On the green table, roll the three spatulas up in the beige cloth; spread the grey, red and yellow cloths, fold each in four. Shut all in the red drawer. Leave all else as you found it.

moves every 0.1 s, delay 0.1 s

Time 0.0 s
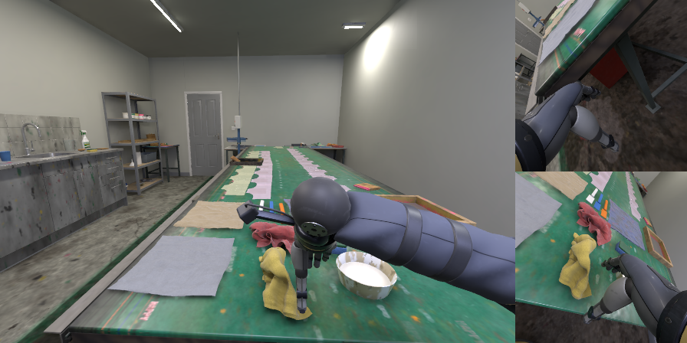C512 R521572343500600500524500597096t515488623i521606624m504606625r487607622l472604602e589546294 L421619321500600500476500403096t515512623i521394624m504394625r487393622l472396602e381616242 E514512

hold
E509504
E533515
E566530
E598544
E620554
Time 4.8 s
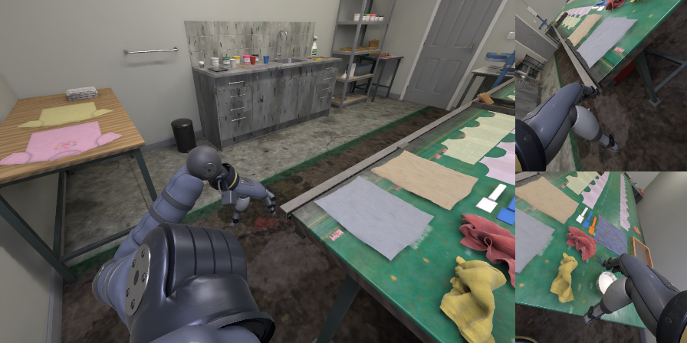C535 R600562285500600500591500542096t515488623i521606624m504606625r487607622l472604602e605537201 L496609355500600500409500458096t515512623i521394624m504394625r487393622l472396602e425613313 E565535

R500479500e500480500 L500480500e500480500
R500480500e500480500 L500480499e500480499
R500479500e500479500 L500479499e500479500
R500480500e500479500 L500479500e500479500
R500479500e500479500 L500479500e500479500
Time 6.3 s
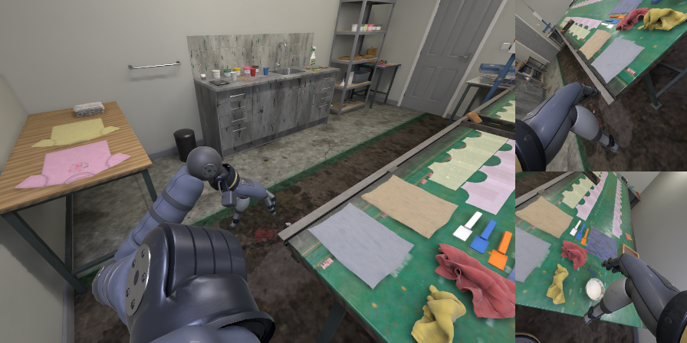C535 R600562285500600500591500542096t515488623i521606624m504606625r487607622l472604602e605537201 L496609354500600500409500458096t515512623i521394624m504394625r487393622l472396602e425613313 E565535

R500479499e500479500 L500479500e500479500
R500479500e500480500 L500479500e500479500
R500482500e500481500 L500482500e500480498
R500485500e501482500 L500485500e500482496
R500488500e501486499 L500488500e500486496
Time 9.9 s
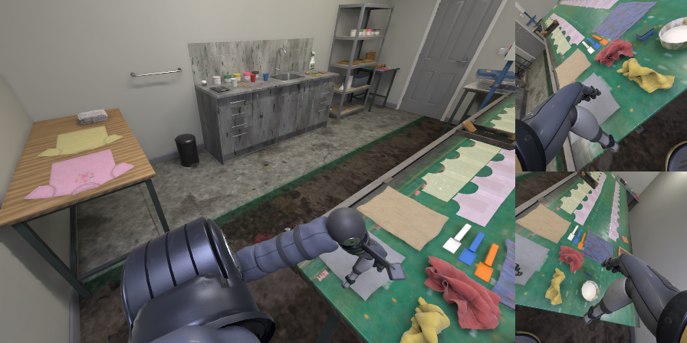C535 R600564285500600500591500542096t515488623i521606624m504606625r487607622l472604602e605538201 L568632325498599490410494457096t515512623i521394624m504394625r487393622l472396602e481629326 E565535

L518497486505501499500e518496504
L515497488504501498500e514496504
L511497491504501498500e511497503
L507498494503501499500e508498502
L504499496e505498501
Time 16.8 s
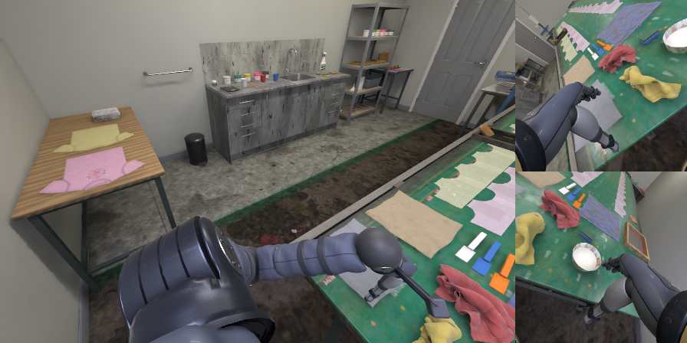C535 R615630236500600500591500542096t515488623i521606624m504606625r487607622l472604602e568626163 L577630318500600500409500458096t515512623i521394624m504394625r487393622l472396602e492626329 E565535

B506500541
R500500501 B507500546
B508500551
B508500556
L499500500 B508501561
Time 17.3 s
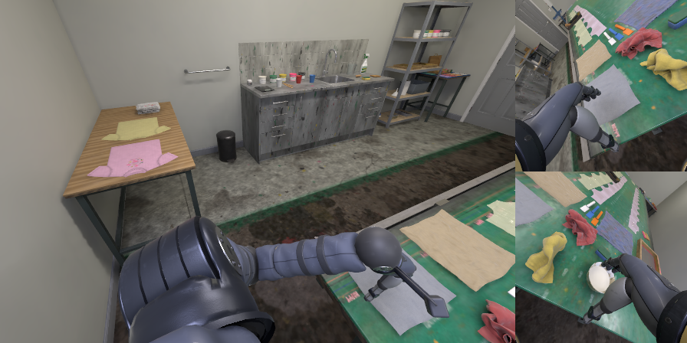C535 R615630236500600500591500542096t515488623i521606624m504606625r487607622l472604602e568626163 L577630318500600500409500458096t515512623i521394624m504394625r487393622l472396602e491626329 E565535

B509501565
B510501568
R500500501 L500500501 B511501570
B511501574
B511501576
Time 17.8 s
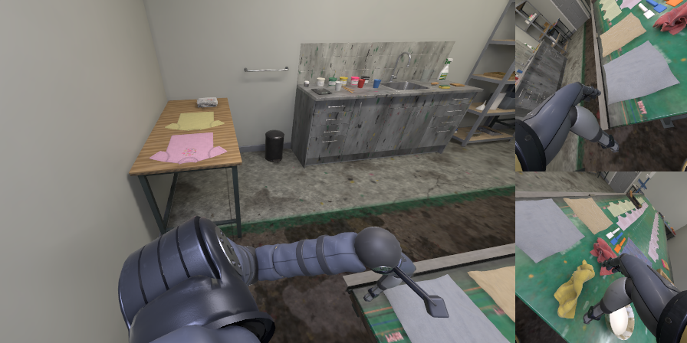C535 R615630236500600500591500542096t515488623i521606624m504606625r487607622l472604602e568626163 L577630318500600500409500458096t515512623i521394624m504394625r487393622l472396602e491626329 E565535

B511501579
B512501580
B512501582
B512501583
B512501583
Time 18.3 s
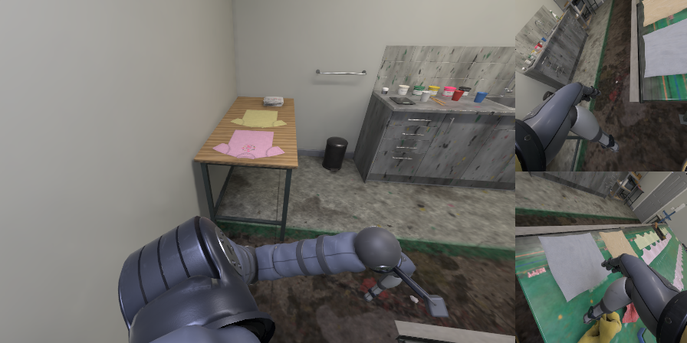C535 R615630236500600500591500542096t515488623i521606624m504606625r487607622l472604602e568626164 L577630318500600500409500458096t515512623i521394624m504394625r487393622l472396602e491626329 E565535

B512501583
B512501583
B512501582
B511501580
B511501579
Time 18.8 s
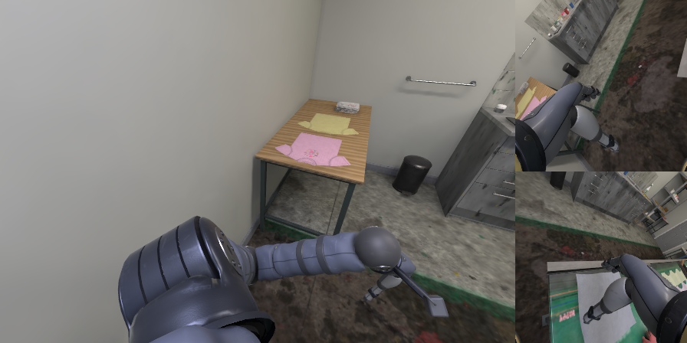C535 R615630236500600500591500542096t515488623i521606624m504606625r487607622l472604602e568626163 L577630318500600500409500458096t515512623i521394624m504394625r487393622l472396602e491626329 E565535

B511501577
B511501574
B510501571
B510501568
B509501564
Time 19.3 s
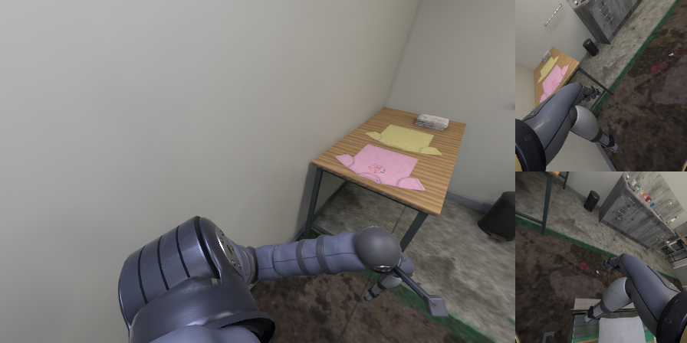C535 R615630236500600500591500542096t515488623i521606624m504606625r487607622l472604602e568626163 L577630318500600500409500458096t515512623i521394624m504394625r487393622l472396602e491626329 E565535

B508501559
B508501555
B508501551
B507501546
B506501541
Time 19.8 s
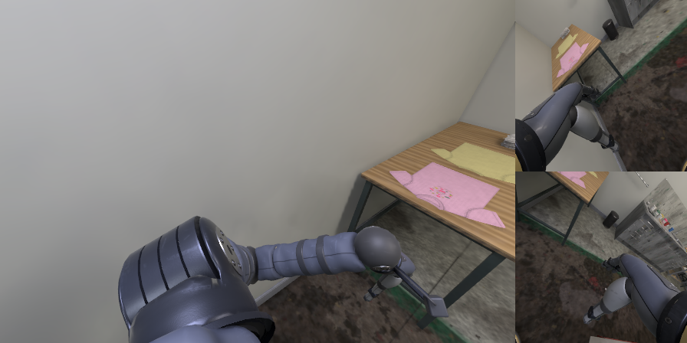C535 R615630236500600500591500542096t515488623i521606624m504606625r487607622l472604602e570626165 L577630318500600500409500458096t515512623i521394624m504394625r487393622l472396602e490626329 E565535

L500500499 B505501536
B504501530
R500500498 B503501524
B502501519
B502501513
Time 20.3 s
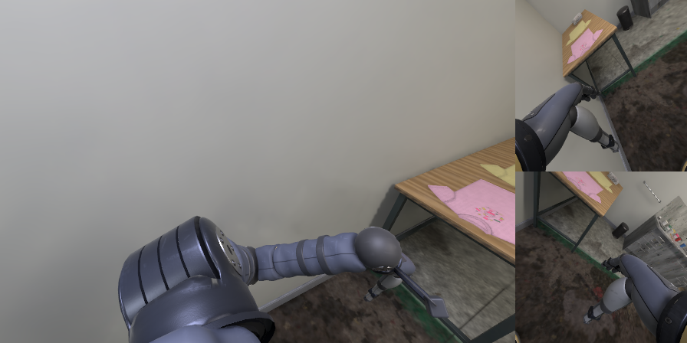C535 R615630236500600500591500542096t515488623i521606624m504606625r487607622l472604602e568626163 L577630318500600500409500458096t515512623i521394624m504394625r487393622l472396602e491626329 E565535

L501499499 B501501507
B502501502
B509501500
B520501499
R502501501500500501500 B531501496
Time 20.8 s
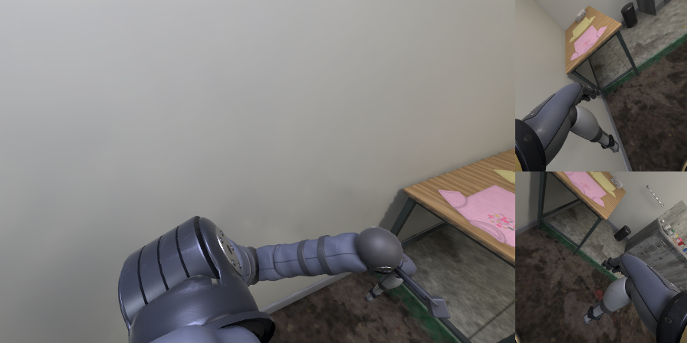C535 R616630236501600500591499542096t515488623i521606624m504606625r487607622l472604602e569626164 L578630318500600500409500458096t515512623i521394624m504394625r487393622l472396602e493626330 E565535

B540500493
B548500492
B555500493
B560499494
B563499494
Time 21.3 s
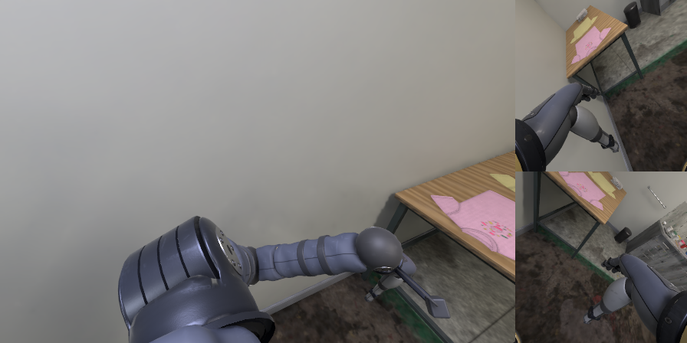C535 R615630236500600500591500542096t515488623i521606624m504606625r487607622l472604602e568626163 L578630318500600500409500458096t515512623i521394624m504394625r487393622l472396602e492626329 E565535

B565499496
B566499497
B564499497
B561499498
B556499499
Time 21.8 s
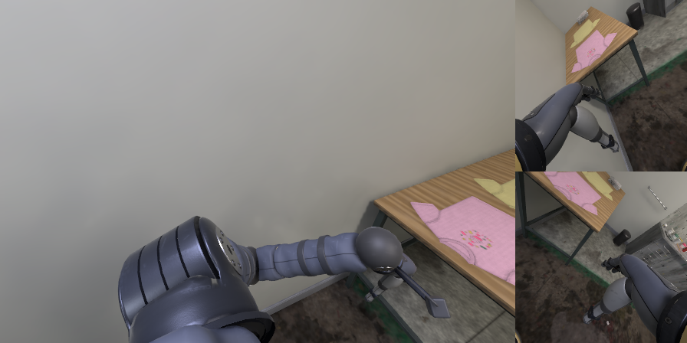C535 R615630236500600500591500542096t515488623i521606624m504606625r487607622l472604602e568626163 L577630318500600500409500458096t515512623i521394624m504394625r487393622l472396602e491626329 E565535

B550499499
B542499500
B532499501
B522499501
B513499502
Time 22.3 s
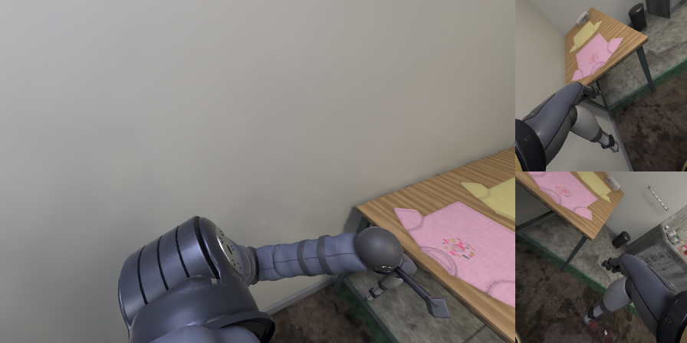C535 R615631236499600500591501542096t515488623i521606624m504606625r487607622l472604602e567626163 L577630317499600500409500458096t515512623i521394624m504394625r487393622l472396602e491626328 E565535

B505499501
B503499497
B506499489
B511499481
B515499475
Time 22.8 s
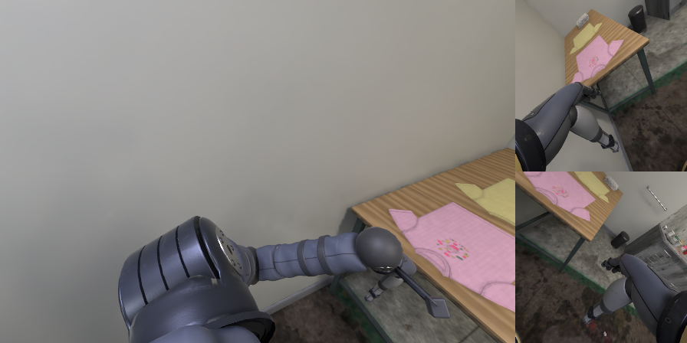C535 R616630236500600500591500542096t515488623i521606624m504606625r487607622l472604602e569626163 L578630318500600500409500458096t515512623i521394624m504394625r487393622l472396602e493626329 E565535

B519499470
L501500499 B523498464
R500500499 L500500499 B526498458
B529498455
B532498450
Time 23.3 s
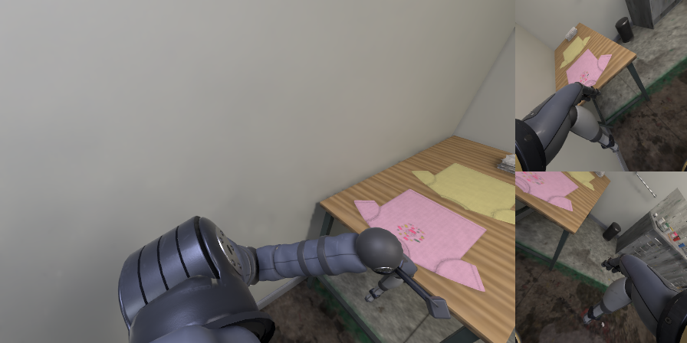C535 R615630236500600500591500542096t515488623i521606624m504606625r487607622l472604602e569626162 L578630317500600500409500458096t515512623i521394624m504394625r487393622l472396602e496626329 E565535

B536497444
B538497438
R501500499 L502500499 B540497435
B542497432
B544496428
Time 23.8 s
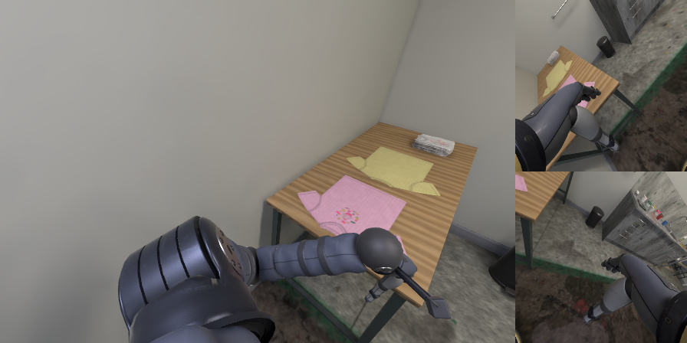C535 R615630235500600500591500542096t515488623i521606624m504606625r487607622l472604602e569626161 L578630317500600500409500458096t515512623i521394624m504394625r487393622l472396602e497626329 E565535

R501500499500501500500 B546496424
B547496423
B548496422
B549496421
B549496421
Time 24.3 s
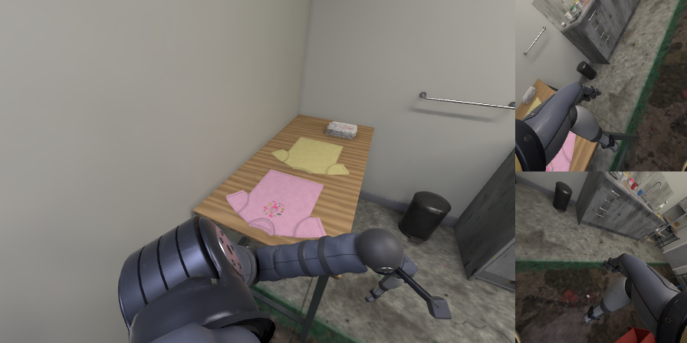C535 R615630235500600500591500541096t515488623i521606624m504606625r487607622l472604602e568626163 L578630317500600500409500458096t515512623i521394624m504394625r487393622l472396602e492626328 E565535

B549496420
B549496420
B548496422
B547496424
R499500499 B546496426
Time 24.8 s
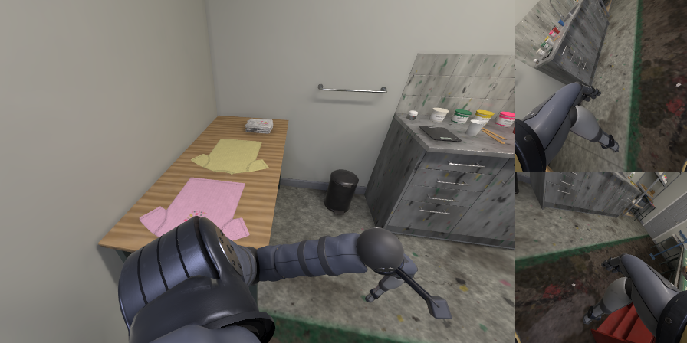C535 R615630235500600500591500541096t515488623i521606624m504606625r487607622l472604602e568626163 L578630317500600500409500458096t515512623i521394624m504394625r487393622l472396602e492626328 E565535

B544496429
B542496432
B541497436
B539497442
B535497445
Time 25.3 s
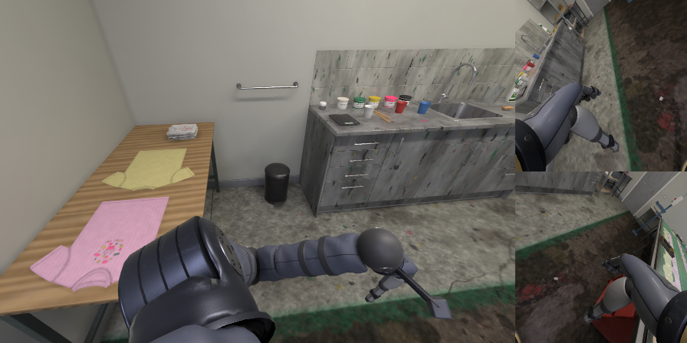C535 R615630235500600500591500541096t515488623i521606624m504606625r487607622l472604602e568626163 L578630317500600500409500458096t515512623i521394624m504394625r487393622l472396602e492626329 E565535

B532498450
L498499499 B530498457
R499499500 B527498462
B523499467
B519499474
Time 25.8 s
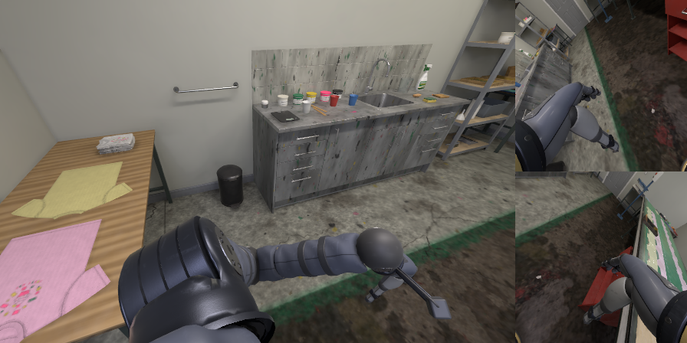C535 R615630235500600500591500541096t515488623i521606624m504606625r487607622l472604602e568626163 L578630317500600500409500458096t515512623i521394624m504394625r487393622l472396602e492626329 E565535

B515499478
R498499500 L498499500 B512499483
R498499501500499500500 L498499500 B508499488
R499500501 B504499494
hold
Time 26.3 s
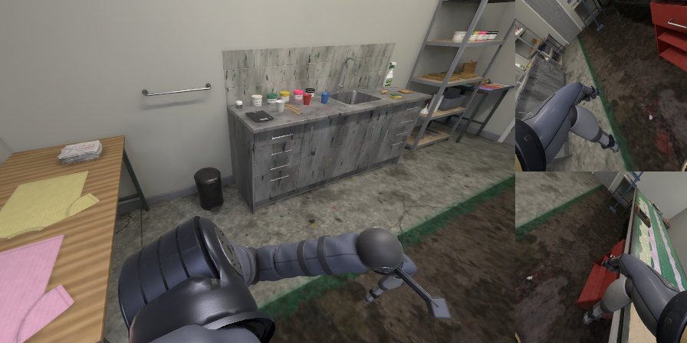C535 R615630236500600500591500542096t515488623i521606624m504606625r487607622l472604602e568626163 L577630317500600500409500458096t515512623i521394624m504394625r487393622l472396602e492626329 E565535

hold
hold
L500500500
hold
hold
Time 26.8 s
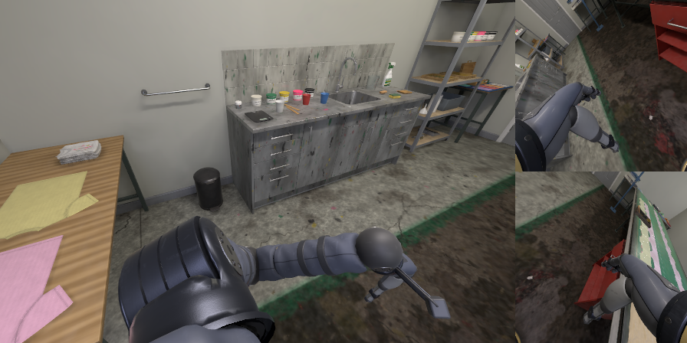C535 R615630236500600500591500542096t515488623i521606624m504606625r487607622l472604602e568626163 L578630318500600500409500458096t515512623i521394624m504394625r487393622l472396602e492626329 E565535

hold
hold
B500500500 E496501
E480503
E455506
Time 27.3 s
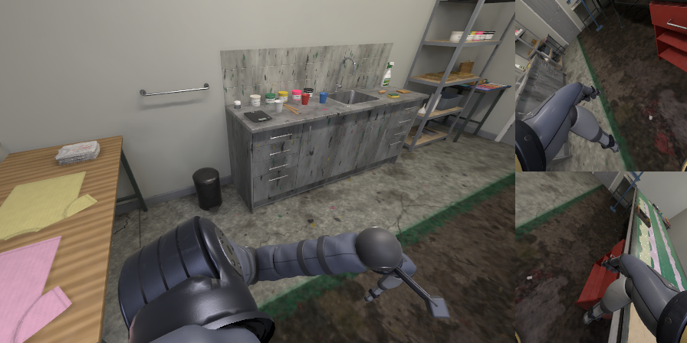C535 R615630237500600500590500543096t515488623i521606624m504606625r487607622l472604602e569626164 L577630318500600500410500457096t515512623i521394624m504394625r487393622l472396602e491626329 E564535

E426509
E398512
E374515
E355518
E342520
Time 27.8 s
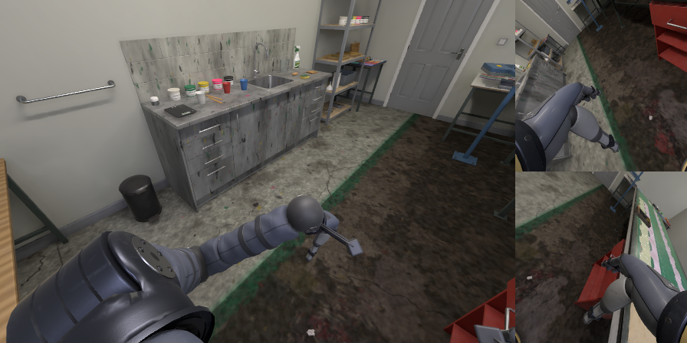C538 R603629283500600500566500575096t515488623i521606624m504606625r487607622l472604602e590625198 L536629343500600500434500425096t515512623i521394624m504394625r487393622l472396602e453625318 E541538

E335521
E336520
E343519
E358517
E378515
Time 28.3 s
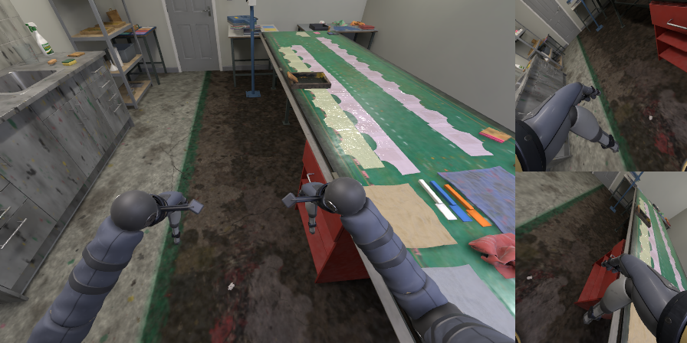C544 R525627346500600500483500599096t515488623i521606624m504606625r487607622l472604602e583623282 L437627332500600500516500401096t515512623i521394624m504394625r487393622l472396602e403623252 E490544

E403512
E433509
hold
hold
hold
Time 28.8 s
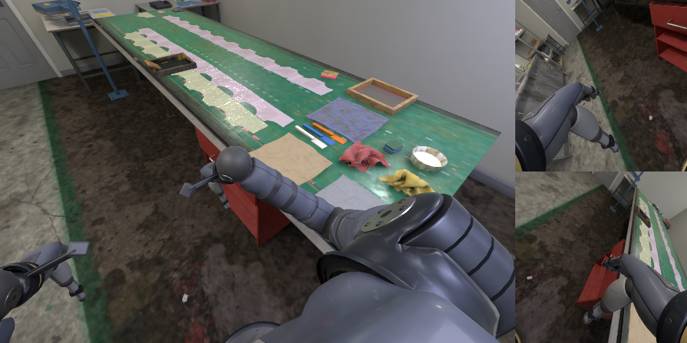C548 R467626346500600500437500578096t515488623i521606624m504606625r487607622l472604602e549622318 L397626290500600500562500422096t515512623i521394624m504394625r487393622l472396602e406622204 E461548

hold
hold
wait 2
B501500500
B507500500
B517500500
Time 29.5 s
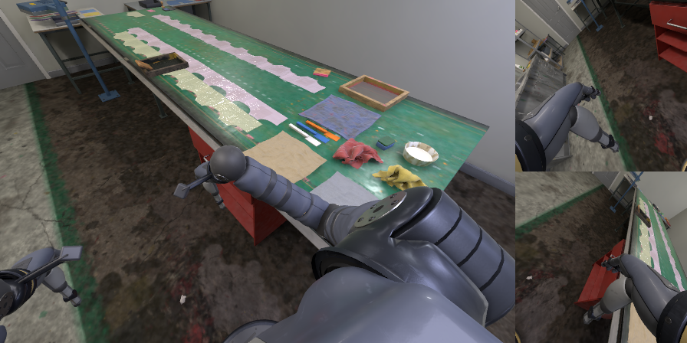C548 R465626345500600500436500577096t515488623i521606624m504606625r487607622l472604602e547622319 L395626288500600500564500423096t515512623i521394624m504394625r487393622l472396602e406622203 E460548

B528500502
B538500505
B546501506
B553501505
B559501503
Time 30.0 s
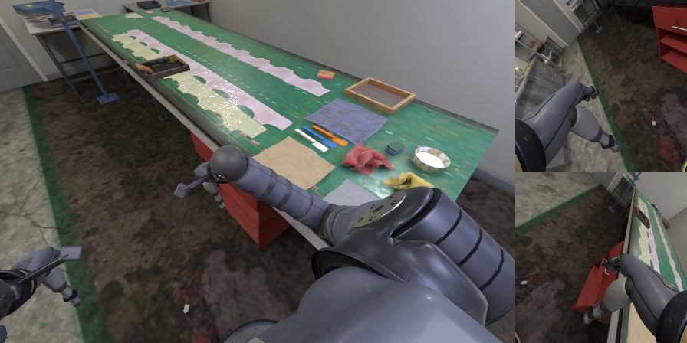C548 R465626345500600500436500577096t515488623i521606624m504606625r487607622l472604602e547622318 L395626288500600500564500423096t515512623i521394624m504394625r487393622l472396602e406622202 E460548

B563501501
B565501501
B566501500
B565501500
B561501499
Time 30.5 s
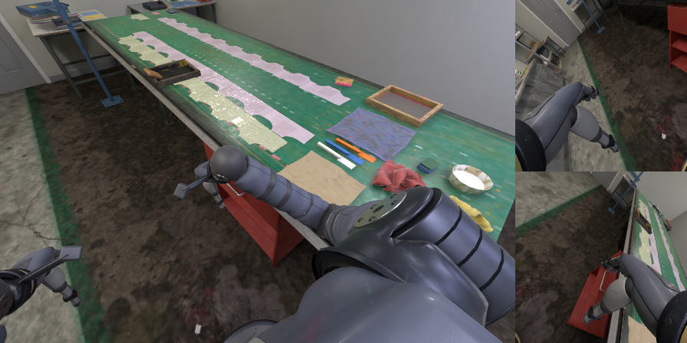C548 R465626345500600500436500577096t515488623i521606624m504606625r487607622l472604602e547622318 L396626288500600500564500423096t515512623i521394624m504394625r487393622l472396602e407622202 E460548

B556501498
B550501498
B543501498
B534501498
B525500497
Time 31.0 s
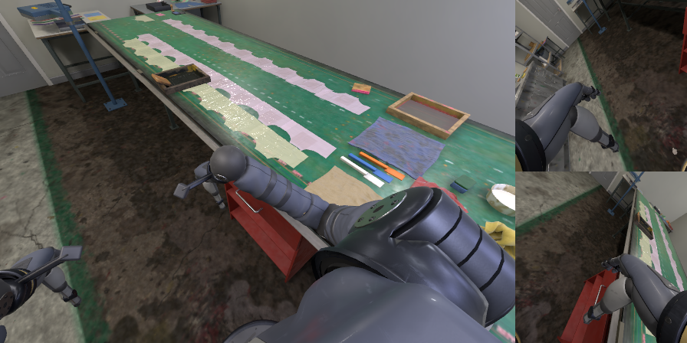C548 R465626345500600500436501577096t515488623i521606624m504606625r487607622l472604602e548622318 L396626288500600500564500423096t515512623i521394624m504394625r487393622l472396602e407622202 E460548

B514500497
B505500496
B502500487
B504500470
R501500501 B508500453
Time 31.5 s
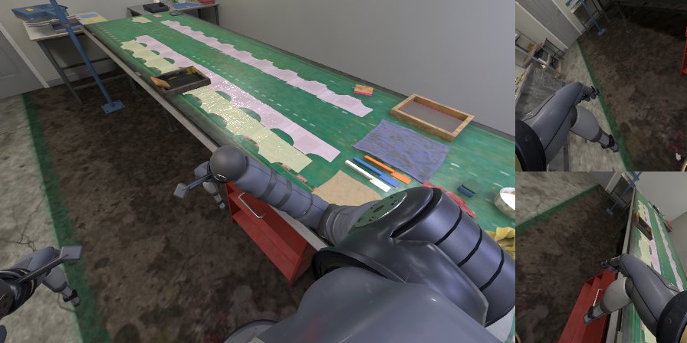C548 R465626346500600500436500577096t515488623i521606624m504606625r487607622l472604602e548622319 L396626288500600500564500423096t515512623i521394624m504394625r487393622l472396602e406622205 E460548

L500501504 B511500441
B512500436
R501501501 B511500437
B509500444
B507500456
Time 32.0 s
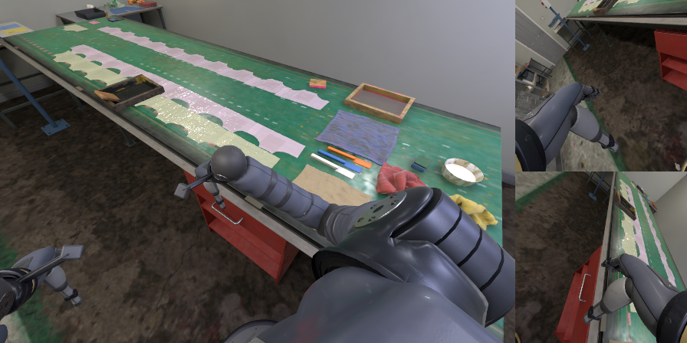C548 R465627345500600500436501577096t515488623i521606624m504606625r487607622l472604602e548622318 L396626288500600500564500423096t515512623i521394624m504394625r487393622l472396602e407622202 E460548

B505500472
R499499499 B503500489
R498499499 L498500498
B500500500
B500500497
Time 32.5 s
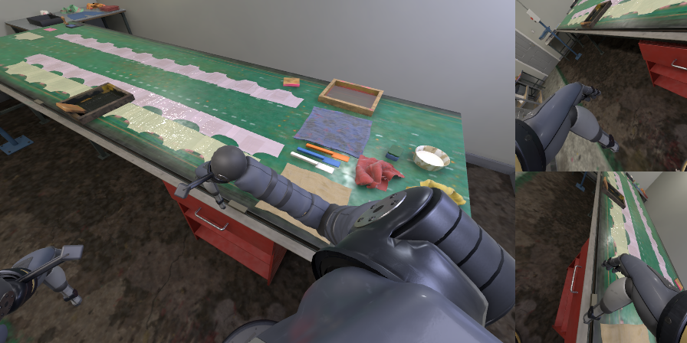C548 R465626345500600500436500577096t515488623i521606624m504606625r487607622l472604602e547622318 L396626288500600500564500423096t515512623i521394624m504394625r487393622l472396602e407622202 E460548

B501500495
B501500493
B502500491
B502500490
B502500489
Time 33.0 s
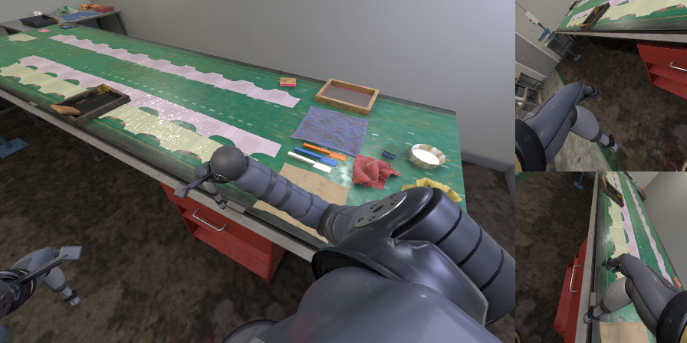C548 R465626345500600500436500577096t515488623i521606624m504606625r487607622l472604602e547622318 L395626288500600500564500423096t515512623i521394624m504394625r487393622l472396602e406622202 E460548

B502500488
B502500487
B502500486
B503500485
B503500485
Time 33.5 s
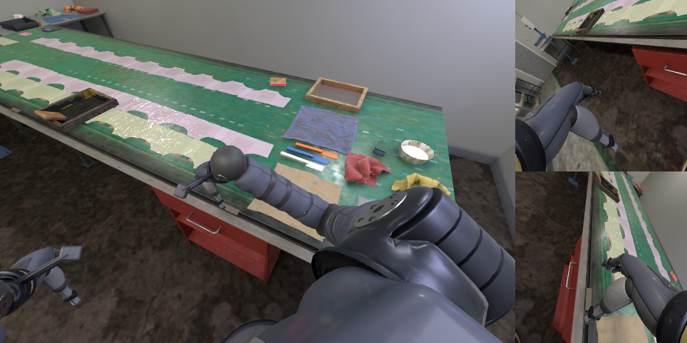C548 R465626345500600500436500577096t515488623i521606624m504606625r487607622l472604602e547622318 L395626288500600500564500423096t515512623i521394624m504394625r487393622l472396602e407622202 E460548

B503500484
B503500483
B503500483
B503500483
B503500483
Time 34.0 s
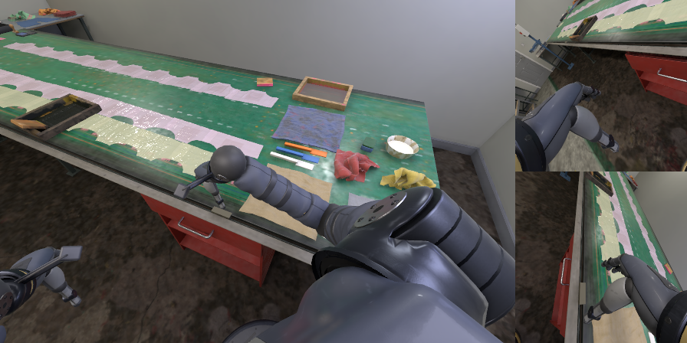C548 R465626345500600500436500577096t515488623i521606624m504606625r487607622l472604602e547622318 L395626288500600500564500423096t515512623i521394624m504394625r487393622l472396602e407622202 E460548

B503500483
B503500483
B503500483
B503500483
B503500484
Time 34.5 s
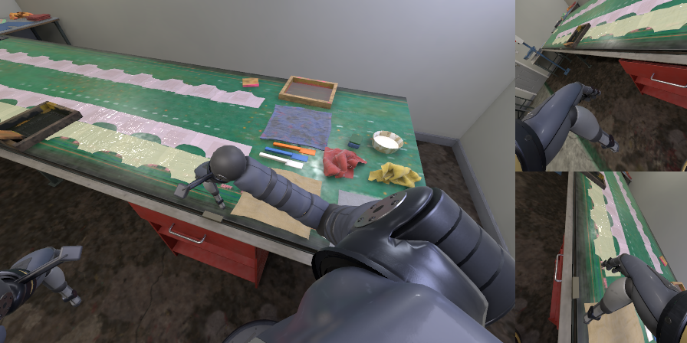C548 R465626345500600500436500577096t515488623i521606624m504606625r487607622l472604602e547622318 L395626288500600500564500423096t515512623i521394624m504394625r487393622l472396602e407622202 E460548

B503500485
B502500486
B502500487
B502500488
B502500489
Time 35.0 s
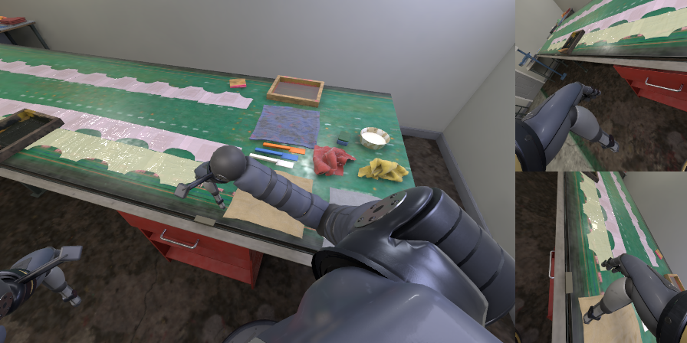C548 R465626345500600500436500577096t515488623i521606624m504606625r487607622l472604602e547622318 L395626288500600500564500423096t515512623i521394624m504394625r487393622l472396602e407622202 E460548

B502500490
B502500491
B502500492
B501500494
B501500495
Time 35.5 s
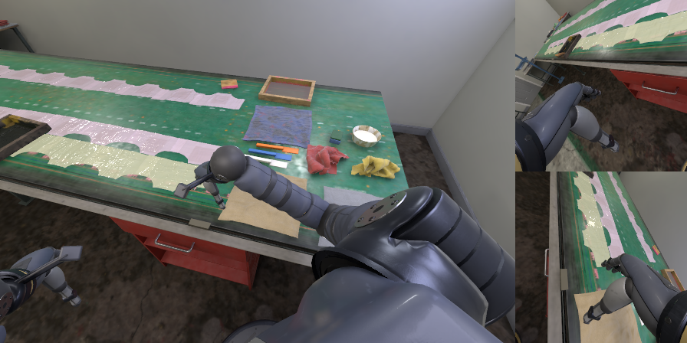C548 R465626345500600500436500577096t515488623i521606624m504606625r487607622l472604602e547622318 L395626288500600500564500423096t515512623i521394624m504394625r487393622l472396602e407622202 E460548

hold
B500500498
hold
hold
hold
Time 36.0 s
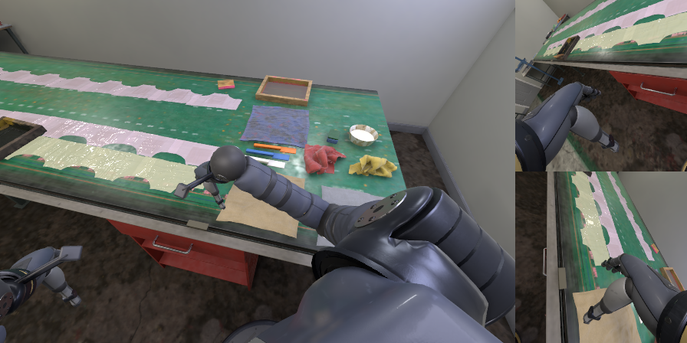C548 R465626345500600500436500577096t515488623i521606624m504606625r487607622l472604602e547622318 L395626288500600500564500423096t515512623i521394624m504394625r487393622l472396602e407622202 E460548

hold
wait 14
E502500
E518503
E547508
E580514
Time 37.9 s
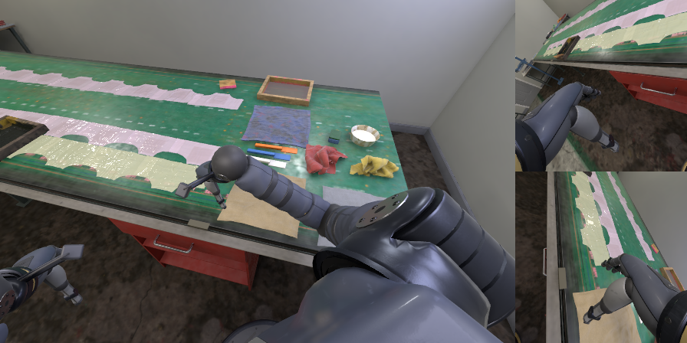C548 R470626347500600500439500579096t515488623i521606624m504606625r487607622l472604602e551622317 L398626292500600500561500420096t515512623i521394624m504394625r487393622l472396602e405622206 E462548

E605518
E614520
E605519
E579514
E546508
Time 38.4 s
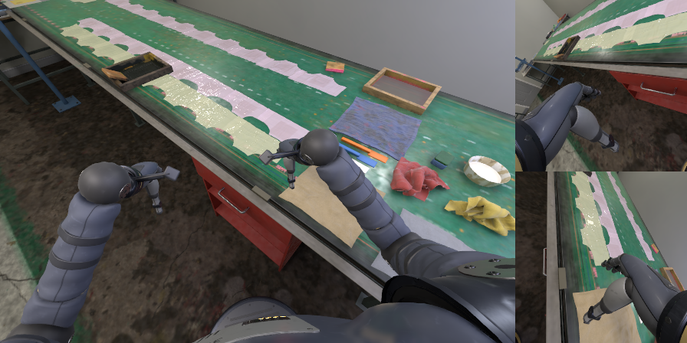C553 R527625348500600500484500599096t515488623i521606624m504606625r487607622l472604602e584621283 L438625334500600500515500401096t515512623i521394624m504394625r487393622l472396602e403621255 E491553

hold
hold
hold
hold
hold
hold
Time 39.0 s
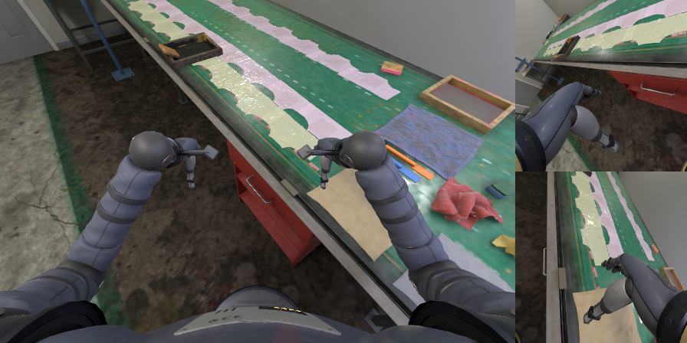C555 R544624343500600500500500600096t515488623i521606624m504606625r487607622l472604602e590620269 L454624343500600500499500400096t515512623i521394624m504394625r487393622l472396602e408620270 E500555

B500500499
B500500497
B500500496
hold
hold
hold
